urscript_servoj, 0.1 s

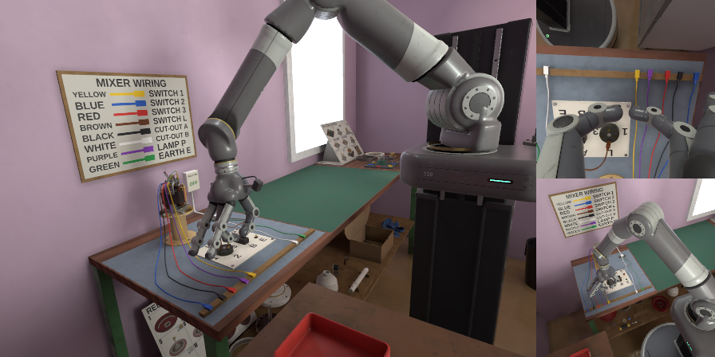R joints 51 43 -3 99 -2 52 -81, 399 -411 89, 2 16 -99, 100 8 3, 8, tips 0 -17 157, 30 124 157, 0 15 160, -30 124 157. Torso joints 790. Base. Camera 865 135 424, -71 -66 -25, -67 74 -7
servoj([0.8920, 0.7562, -0.0589, 1.7334, -0.0311, 0.9095, -1.4137])
rq_move(241)
set_thumb([0.000, -0.017, 0.157])
set_index([0.030, 0.124, 0.157])
set_middle([0.000, 0.015, 0.160])
set_ring([-0.030, 0.124, 0.157])
set_torso([0.790])
set_base([0.000, 0.000, 0.0000])

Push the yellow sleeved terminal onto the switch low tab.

servoj([0.9253, 0.8235, -0.0014, 1.6694, -0.0230, 1.0594, -1.4778])
rq_move(242)
set_thumb([0.000, -0.016, 0.157])
set_index([0.030, 0.124, 0.158])
set_ring([-0.030, 0.124, 0.158])
set_base([0.000, 0.000, -0.0002])
